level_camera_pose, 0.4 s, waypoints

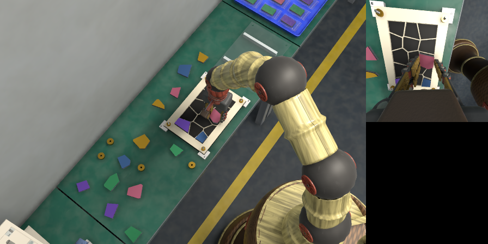R 76 1469 640, 0 100 -1, 86 0 -51, 42. Base. Camera 1520, -3 92 39, 100 3 0
R519867410500600499586500449042 B500500500

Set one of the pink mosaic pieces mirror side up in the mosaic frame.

R519870410500600499586500449038
